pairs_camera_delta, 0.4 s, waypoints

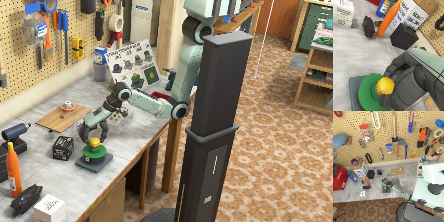R -326 134 1706, -10 86 50, -92 11 -37, 41, tips 19 26 149, 31 85 150, 8 87 150, -13 52 68. Base. Camera 1128, 10 -86 -50

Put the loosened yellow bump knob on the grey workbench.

position x=+46 y=-23 z=+38 rotation rx=-0.5 ry=+5.8 rz=+3.4 grip=-15 thumb thumb_x=+0 thumb_y=+7 thumb_z=-1 index index_x=+0 index_y=-4 index_z=-1 middle middle_x=+0 middle_y=-3 middle_z=-1 ring ring_x=+0 ring_y=+0 ring_z=+0 | base forward=+0 left=+0 turn_left=+0.0
